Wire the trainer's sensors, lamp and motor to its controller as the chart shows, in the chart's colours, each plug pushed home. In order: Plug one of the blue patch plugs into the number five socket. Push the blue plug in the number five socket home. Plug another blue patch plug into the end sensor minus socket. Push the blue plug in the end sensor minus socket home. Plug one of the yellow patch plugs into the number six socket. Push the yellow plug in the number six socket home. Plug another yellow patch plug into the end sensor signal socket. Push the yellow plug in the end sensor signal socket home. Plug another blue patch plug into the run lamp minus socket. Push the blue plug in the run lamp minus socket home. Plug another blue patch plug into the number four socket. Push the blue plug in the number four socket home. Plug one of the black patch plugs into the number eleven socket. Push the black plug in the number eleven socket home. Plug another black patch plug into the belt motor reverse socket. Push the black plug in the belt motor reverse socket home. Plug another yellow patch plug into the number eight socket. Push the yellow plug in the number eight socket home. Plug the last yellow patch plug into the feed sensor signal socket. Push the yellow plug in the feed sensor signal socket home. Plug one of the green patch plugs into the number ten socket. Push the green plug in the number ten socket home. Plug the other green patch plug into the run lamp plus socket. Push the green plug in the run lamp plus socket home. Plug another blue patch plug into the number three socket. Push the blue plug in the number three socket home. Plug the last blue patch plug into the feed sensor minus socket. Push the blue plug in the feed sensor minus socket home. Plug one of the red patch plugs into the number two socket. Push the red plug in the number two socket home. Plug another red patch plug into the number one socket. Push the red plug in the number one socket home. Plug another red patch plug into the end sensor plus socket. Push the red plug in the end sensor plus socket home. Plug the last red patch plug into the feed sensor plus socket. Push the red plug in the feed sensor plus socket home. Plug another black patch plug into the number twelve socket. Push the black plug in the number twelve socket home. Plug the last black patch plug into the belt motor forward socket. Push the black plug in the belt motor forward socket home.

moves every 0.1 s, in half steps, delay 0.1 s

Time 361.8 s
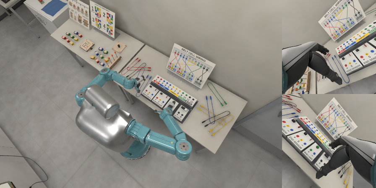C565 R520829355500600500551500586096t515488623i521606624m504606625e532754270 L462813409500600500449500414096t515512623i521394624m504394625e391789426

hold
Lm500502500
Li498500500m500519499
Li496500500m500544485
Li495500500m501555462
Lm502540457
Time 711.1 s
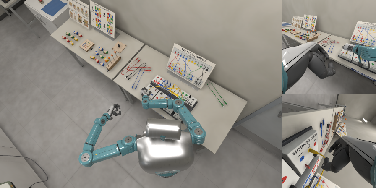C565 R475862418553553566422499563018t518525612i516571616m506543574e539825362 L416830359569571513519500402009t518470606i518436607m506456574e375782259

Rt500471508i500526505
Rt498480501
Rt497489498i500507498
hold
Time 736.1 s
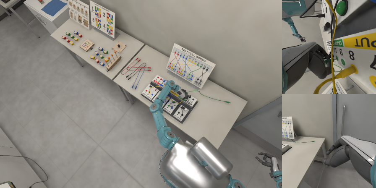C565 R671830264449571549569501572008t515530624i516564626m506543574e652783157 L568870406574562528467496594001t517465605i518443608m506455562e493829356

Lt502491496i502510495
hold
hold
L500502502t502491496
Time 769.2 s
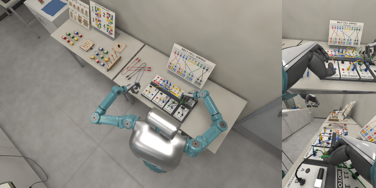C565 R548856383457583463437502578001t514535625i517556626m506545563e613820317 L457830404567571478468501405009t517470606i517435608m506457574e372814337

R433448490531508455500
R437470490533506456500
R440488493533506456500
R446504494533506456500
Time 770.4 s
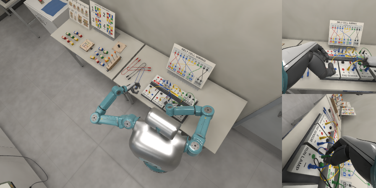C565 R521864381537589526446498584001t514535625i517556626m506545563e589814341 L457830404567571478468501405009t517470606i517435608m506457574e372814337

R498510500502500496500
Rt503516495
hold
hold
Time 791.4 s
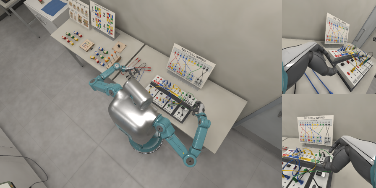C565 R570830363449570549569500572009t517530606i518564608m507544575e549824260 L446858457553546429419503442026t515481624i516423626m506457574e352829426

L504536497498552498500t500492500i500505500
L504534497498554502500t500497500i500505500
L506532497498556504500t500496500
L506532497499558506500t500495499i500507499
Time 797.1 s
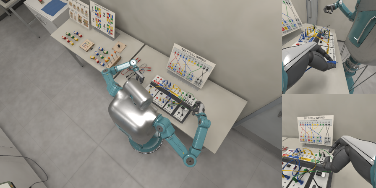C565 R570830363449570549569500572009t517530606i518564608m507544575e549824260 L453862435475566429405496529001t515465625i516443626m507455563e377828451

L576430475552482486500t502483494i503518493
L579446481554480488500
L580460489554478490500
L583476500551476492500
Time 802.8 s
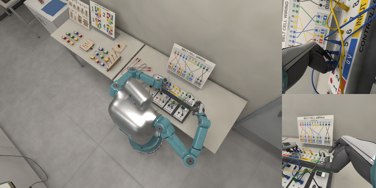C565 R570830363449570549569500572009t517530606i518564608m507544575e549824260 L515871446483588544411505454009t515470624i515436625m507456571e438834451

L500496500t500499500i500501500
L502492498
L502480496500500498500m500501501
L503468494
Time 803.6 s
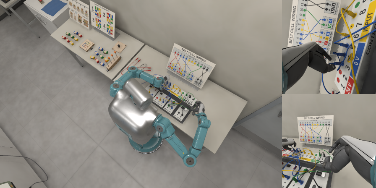C565 R570830363449570549569500572009t517530606i518564608m507544575e549824260 L515859445483588545411506455009t515470624i515436625m506457574e441830452

L498460498509506505500
L500484500506502503500
hold
hold
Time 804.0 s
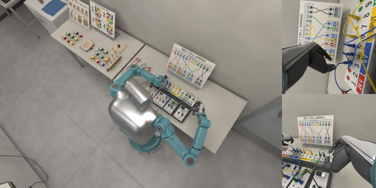C565 R570830363449570549569500572009t517530606i518564608m507544575e549824260 L515850445482584551409506459009t515470624i515436625m506457574e444824453

L500500500
hold
Lt500505501i499494501
Lt500517502i499480502
Lt499531501i499468501
Lt500535498i500469498
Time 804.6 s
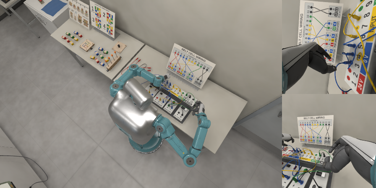C565 R570830363449570549569500572009t517530606i518564608m507544575e549824260 L515850445482584551409506459035t515486627i514416628m506457574e444824453

Lt500526497i501479496
Li501490497
hold
hold
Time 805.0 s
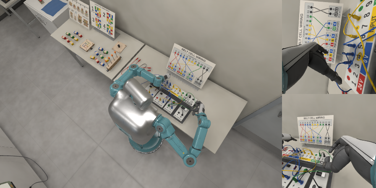C565 R570830363449570549569500572009t517530606i518564608m507544575e549824260 L515850445482584551409506459069t515511623i515397625m506457574e444824453

Lt500497501i500501500
L500500500506504503500t500492501i500506500
L500500498511508505500t500486501i500511500
L500500498513510506500t500487499i500509499
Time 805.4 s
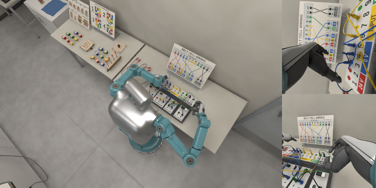C565 R570830363449570549569500572009t517530606i518564608m507544575e549824260 L515850445482581555408506461057t515503625i515406626m506457574e445823453

L500500498513508506500t500489494i500510491
L500502498513508508500t500489487i500512483
L500502498515508508500t501489484i501511484
L500502498515508506500t501491488i501509491
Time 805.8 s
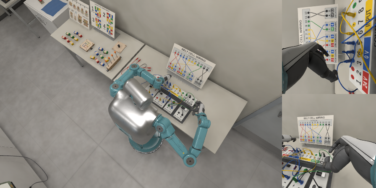C565 R570830363449570549569500572009t517530606i518564608m507544575e549824260 L515850445482574564406505468033t516487613i516422610m506457574e446822453

L500502498513510506500t501489494i501510498
L498502498513510506500t501490498i501511500
L498502498513508506500t501489499i501505500
L500502498513508506500i501506499
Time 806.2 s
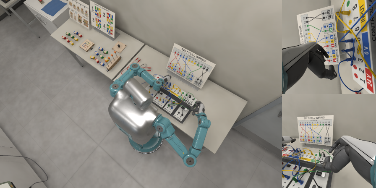C565 R570830363449570549569500572009t517530606i518564608m507544575e549824260 L515850445483568572404504474017t517476607i517432608m506457574e446821453

L500502498513508506500t501495500
L500502498513508508500t499504500
L500500498513508508500t500501499i501507498m500500498
L500502500513508506500t500499500i500501501m500500501
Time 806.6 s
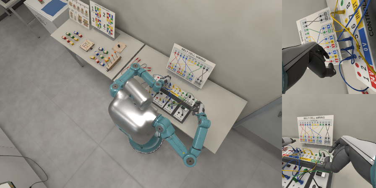C565 R570830363449570549569500572009t517530606i518564608m507544575e549824260 L515850445485558580402501481011t517473606i518438607m506457573e448820453

L498504500513508506500i500499501
L498508502t500496499i500502499m500499500
L500512504t500499500i499499500m500499500
L499522508500500500500
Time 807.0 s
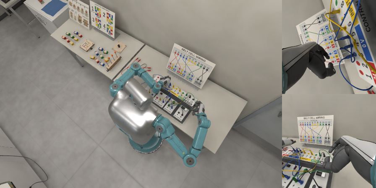C565 R570830363449570549569500572009t517530606i518564608m507544575e549824260 L515851445486553584401500484006t517469606i518439607m506456574e448819453

L499532510m500500501e490506503
L497538512i500499500
L499540512
L498542514
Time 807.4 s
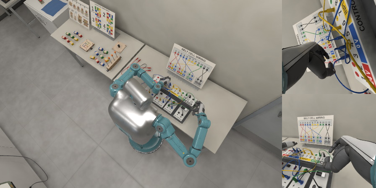C565 R570830363449570549569500572009t517530606i518564608m507544575e549824260 L515859447486553584401500484008t517469606i518437608m506456574e446822453

L499538512
L497532510
L499524508
L499514506
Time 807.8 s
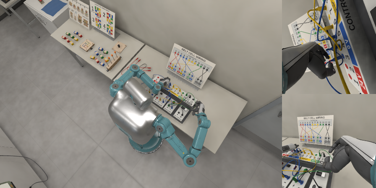C565 R570830363449570549569500572009t517530606i518564608m507544575e549824260 L514865450486553584401500484008t517469606i518437608m506456574e444825453

hold
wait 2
L500498498500502500500t500495500i500505500
hold
Li500505500
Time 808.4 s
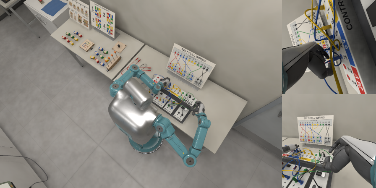C565 R570830363449570549569500572009t517530606i518564608m507544575e549824260 L514866450487553584401500485005t517467607i518439608m506456574e443825453

Li501505500
Lt500499500i500505500
Lt500499500i500505500
Lt501498500i501505500
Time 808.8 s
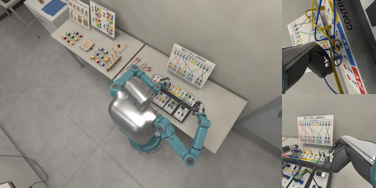C565 R570830363449570549569500572009t517530606i518564608m507544575e549824260 L514866450487553584401500485000t517464607i519444608m506456574e443825453

Lt500497500i500501500
L500502500t501497498i501504497m500500499
L500506500t501492496i502509495m500500497
L498508500t501489494i502512493
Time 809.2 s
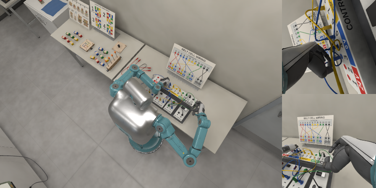C565 R570830363449570549569500572009t517530606i518564608m507544575e549824260 L514866450487553584401500485000t517463607i519446609m506456574e443825453

L496512500500500500500m500500497
Lm500500497
Lt502490494m500500497
Lm500500497
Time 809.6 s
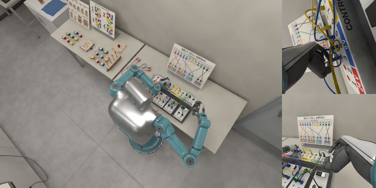C565 R570830363449570549569500572009t517530606i518564608m507544575e549824260 L514866450488553584401501485000t517462606i520446609m506456570e443826453

hold
Lm500500497
L498512500
L498516502m500500497
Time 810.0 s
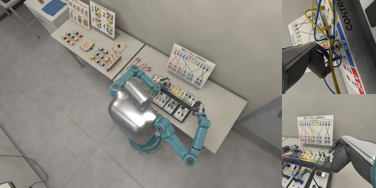C565 R570830363449570549569500572009t517530606i518564608m507544575e549824260 L514866450488553584401501485000t517462606i520446609m506456567e443826453

L496518502
L494520501
L494520499m500499499
hold
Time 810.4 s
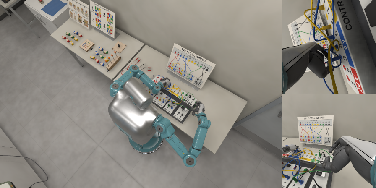C565 R570830363449570549569500572009t517530606i518564608m507544575e549824260 L514867450488553584401501485000t517462606i520446609m506456564e443826453

hold
hold
hold
L498514498
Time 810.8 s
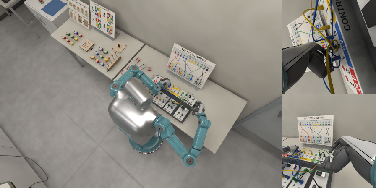C565 R570830363449570549569500572009t517530606i518564608m507544575e549824260 L514868450488553584401502485000t517462606i520446609m506455563e443826453

L498516498
L496518500
hold
hold
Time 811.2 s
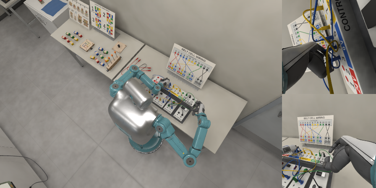C565 R570830363449570549569500572009t517530606i518564608m507544575e549824260 L514868450488553584401502485000t517462606i520446609m506455563e443827453

hold
L498508500500502502500t502492495i501511493
L500500498500502500500t501498499i500503496m500501504e504494502
L500496498t501506502i499492499m500500506
L500490496t501509501i499489499m500502508
L501480492t500509501i498488500m500501507
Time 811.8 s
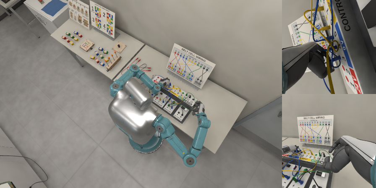C565 R570830363449570549569500572009t517530606i518564608m507544575e549824260 L514867450489553584401502485004t518467607i519440607m506456569e443826453

L501470488t500505500i498494500m500500505
L502460484t500501500
L502456484i500501501
L501472490
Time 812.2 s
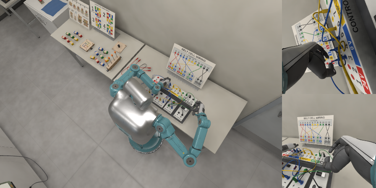C565 R570830363449570549569500572009t517530606i518564608m507544575e549824260 L515860447489553584401502486011t518471607i517434607m506457574e444824453

L500490496i500501500
hold
hold
hold
L502484482t500499499i500502499
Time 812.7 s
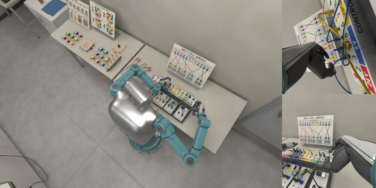C565 R570830363449570549569500572009t517530606i518564608m507544575e549824260 L515858446489553584401502486011t518471607i517435608m506457574e446823453

L502468466498500502500t500496498i501504498m500500498
L485460472489508507500t500499499i500501499m500500501e501476508
L461460493478516516500t500500501i500499501m500500501
L431468518469524523500
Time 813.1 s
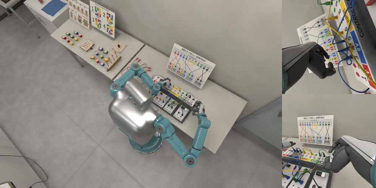C565 R570830363449570549569500572009t517530606i518564608m507544575e549824260 L513851441490557582401498490008t518469605i518437606m506457574e448821453

L413480534465528526500
L406490541464532528500
L406498543464532530500
L409504539464530530500
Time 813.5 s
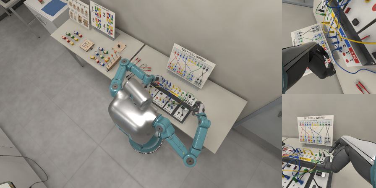C565 R570830363449570549569500572009t517530606i518564608m507544575e549824260 L496848447494574567403479514009t518470607i518435608m506457574e424814464

L415508538464528530500
L419510535462528532500
L424512531462528532500
L428516528462526532500
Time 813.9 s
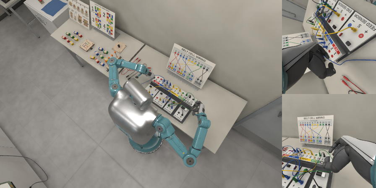C565 R570830363449570549569500572009t517530606i518564608m507544575e549824260 L476851454487588545417466544009t518470607i518435608m506457574e395807464

L431520522462524534500
L436524516462524536500e488492499
L440526511460522535500e502500500
L445530504460520535500
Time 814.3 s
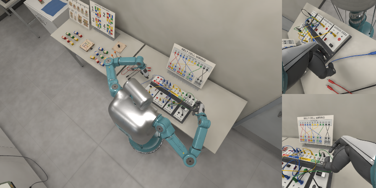C565 R570830363449570549570500572009t517530606i518564608m507544575e549824260 L463855456473593525433463565009t518470607i518435608m506457574e391806463

L448536496458518533500
L451542488458516533500
L454550480458514533500
L455560470456512533500
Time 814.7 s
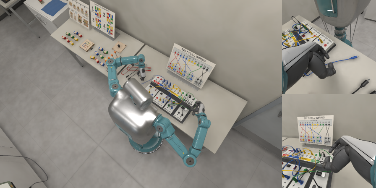C565 R570830363449570549569500572009t517530606i518564608m507544575e549824260 L451863453454589501451473583009t518470607i518435608m506457574e394810463

L456570465454508531500
L458576465459508525500
L461574471465508520500
L468562480474508515500e523536491
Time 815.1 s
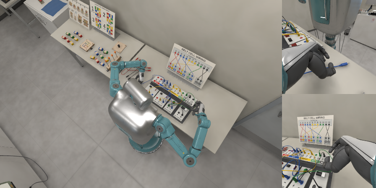C565 R570830363449570549569500572009t517530606i518564608m507544575e549824260 L440879445435573477461495592009t518470607i518435608m506457574e401822461

L475548489482508512500
L486526496
hold
hold
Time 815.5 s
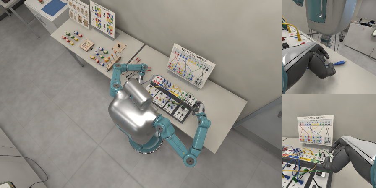C565 R570830363449570549569500572009t517530606i518564608m507544575e549824260 L437885443431567473464500593009t518470607i518435608m506457574e404826460

hold
hold
hold
L479504493
L456508485500502500500
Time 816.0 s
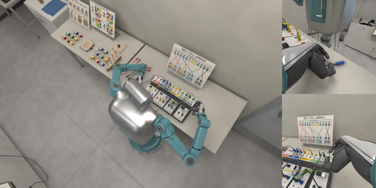C565 R570830363449570549569500572009t517530606i518564608m507544575e549824260 L435885443431567474464500593009t518470607i518435608m506457574e402826460

L448514482
L456518485
L469522488
L483524494
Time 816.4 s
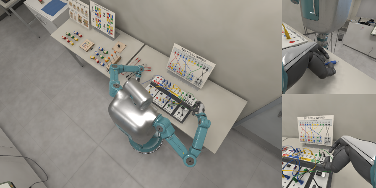C565 R570830363449570549569500572009t517530606i518564608m507544575e549824260 L427888440431567474465500594009t518470607i518435608m506457574e395825459

L492518497
L498512500
L498508500
hold
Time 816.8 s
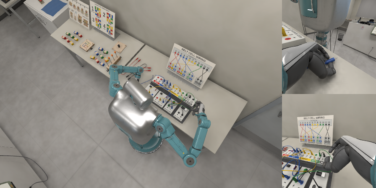C565 R570830363449570549569500572009t517530606i518564608m507544575e549824260 L425891439431567474465500594009t518470607i518435608m506456574e395827458

hold
Lt499495500i500504500
Li500505500
hold
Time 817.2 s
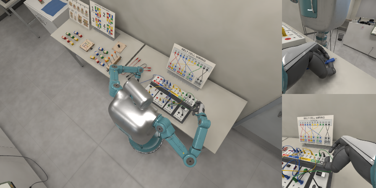C565 R570830363449570549569500572009t517530606i518564608m507544575e549824260 L425891439431567474465500594005t518467607i518438608m506457574e394827458

Lt499502500i500505501
Lt499502499i500501500
Lt499500499i500502499m500500499
Lt500496498i501503498m500500497
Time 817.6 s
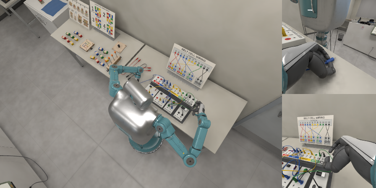C565 R570830363449570549569500572009t517530606i518564608m507544575e549824260 L425891439431567474465500594005t518468606i518440607m506457574e394827458

Li501504498
Lt500495498i501505498m500500497
L500504500500500502500t500495498m500500497
Lm500500497
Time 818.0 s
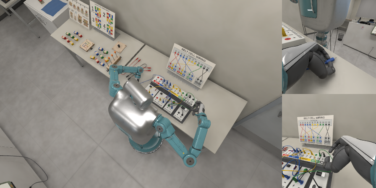C565 R570830363449570549569500572009t517530606i518564608m507544575e549824260 L425891439431567474465500594003t518467606i519442607m506456572e394827458

Lt500495498m500500497
L498504502m500500497
L498502502t500494498i501505498
L500484500500500500500t500491496i501508496m501500497
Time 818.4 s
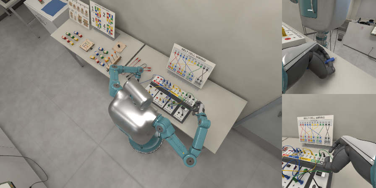C565 R570830363449570549569500572009t517530606i518564608m507544575e549824260 L425891439431567474465501594003t518466606i519442607m506455569e395827458

L502458498500502498500i501509496
L515428494497506488500t501494498i501507497m500500497
L529408491495512475500t501497499i501504498m500500497e484458512
L544398489490518465500
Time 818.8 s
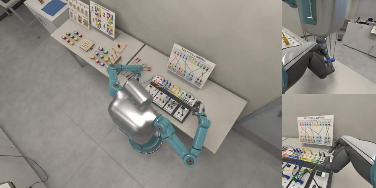C565 R570830363449570549569500572009t517530606i518564608m507544575e549824260 L427881438434571476469504595001t518465605i518443608m506455565e392823459

L556398487489520456500t501496498i501505497m500500498
L562410485488522450500t501494498i501506497
L562424485488524448500t501493497i501507496
L562440485488526448500t501492497i501508496
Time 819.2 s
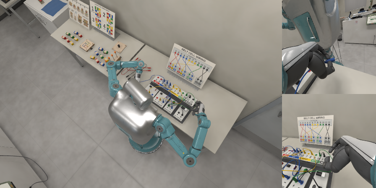C565 R570830363449570549569500572009t517530606i518564608m507544575e549824260 L442860436461590479490519598001t518465605i519443607m506455563e393815462

L560452485490524448500t501491496i502509495
L556462483490524448500
L555468480490526448500i502510495e520496504
L553476478490526448500
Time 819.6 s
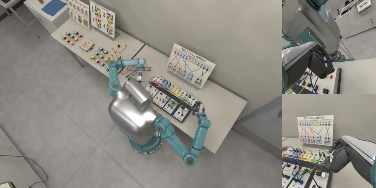C565 R570830363449570549569500572009t517530606i518564608m507544575e549824260 L455851432493597477517524596001t517465605i519443608m506455563e397815463

L551484476490526448500
L550492472490526448500
L548498469490526448500i501509495
L546508465490526448500t502495498i501506496
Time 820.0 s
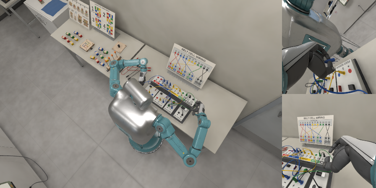C565 R570830363449570549569500572009t517530606i518564608m507544575e549824260 L466849427521593471540519590001t517465606i519443608m506455563e400816463

L547518461490526448500t502496499i501504497
L548536455490526446500t501496499e514538488
L546556453492524447500
L539572458494520453500i501506497
